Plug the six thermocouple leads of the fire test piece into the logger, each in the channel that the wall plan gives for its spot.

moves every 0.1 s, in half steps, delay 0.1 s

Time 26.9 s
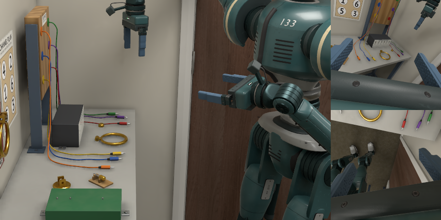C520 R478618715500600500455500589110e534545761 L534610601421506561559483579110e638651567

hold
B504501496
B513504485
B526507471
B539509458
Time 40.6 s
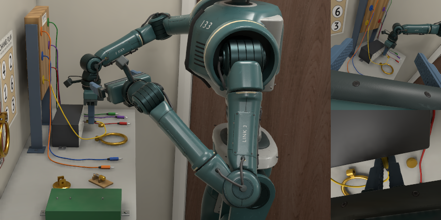C520 R441685715501600501493499600011e500601748 L467609608453506588587483547110e548651534

R476500499
R474500499500500506500
hold
hold
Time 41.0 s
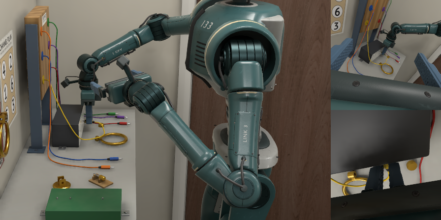C520 R440685715503600501493499600011e499601747 L468609608453506588587483547110e548651534

hold
R471498498
R467498498
hold
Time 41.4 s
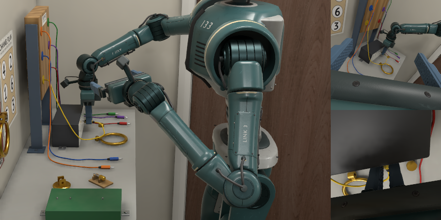C520 R439685715504600501493499600011e498602747 L468609608453506588587483547110e548651534

hold
hold
R476496499
R476494499
hold
hold
R476492499
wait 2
R476490499
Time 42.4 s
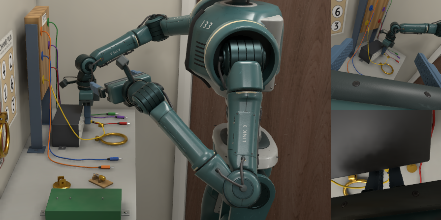C520 R438685715504600501493499600010e498602747 L467610608453506588587483547110e548651534

hold
R474488499
R474486499
hold
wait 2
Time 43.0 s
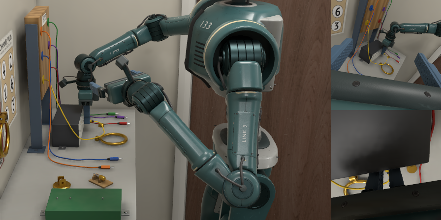C520 R438685715504600501493499600010e497601746 L467609608453506588587483547110e548651534

R478488498
R478490498
hold
R477492496
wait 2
R484492498
hold
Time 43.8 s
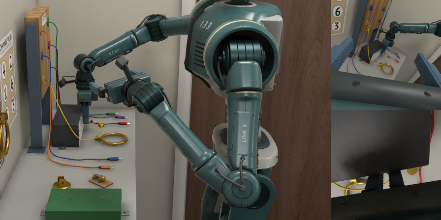C520 R437685715503600501493499600010e497602746 L467610608453506588587483547110e548651534

hold
R491496499
R497498499498500507510
R500500500500500504509
hold
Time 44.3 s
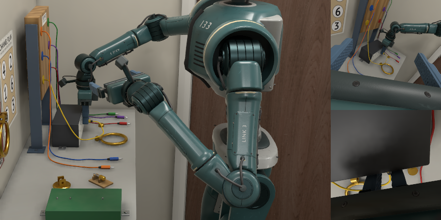C520 R437685714501600501493499600020e498601747 L467610608453506588587483547110e548651534

hold
R500496500
R501484497
R502468495500502500500
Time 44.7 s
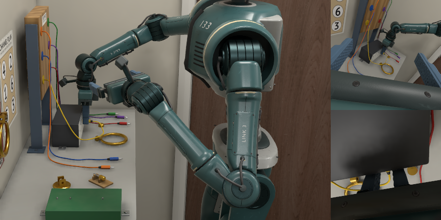C520 R437684714500600501493499600019e498601747 L467610608453506588587483547110e548651534

R506460487498516501500
R511460479498532501512
R516460468500550500500
R522464457499564498500
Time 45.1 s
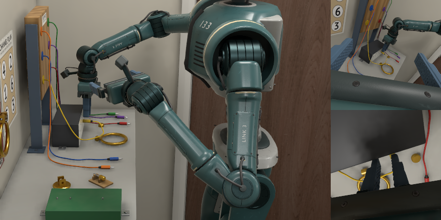C520 R439675710500600501516499599029e500598749 L467610608453506588587483547110e548651534

R528470444497576499500
R532474434497584499500
R539482423497590499500e485500489
R542490415497594499500e478504483
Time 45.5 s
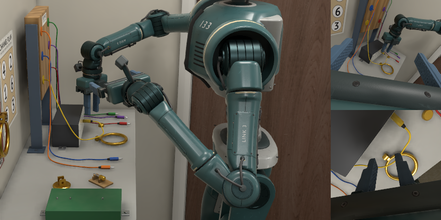C520 R446669696500600501570500572031e498598748 L467610608453506588587483547110e548651534

R543498411497598499500
R545506412497598497500
R545512412497600499500
R544516413497602499500
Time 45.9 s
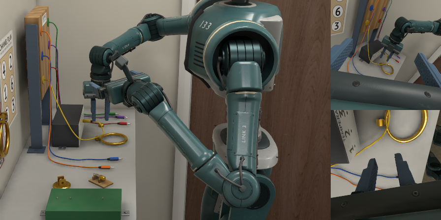C520 R455670677500600500600500507031e492603741 L467610608453506588587483547110e547651534

R539522418497602499500
R537526428497600497500
R530528439497596499500
R524528452499592498500
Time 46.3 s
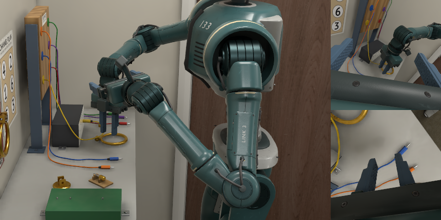C520 R464676660500600500573500431031e487612732 L467610608453506588587483547110e547651534

R518528463499586498500
R511528474499580498500
R507526484500570500500e503524486
R505522492498558501500e505516492
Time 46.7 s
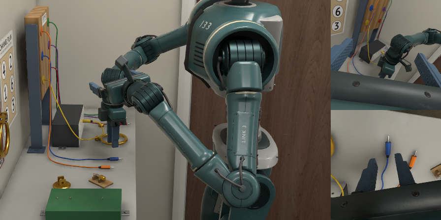C520 R466682655500600500524500403031e487619726 L467610608453506588587483547110e547651534

R501514497498536501500
hold
R500500500500502500500
hold
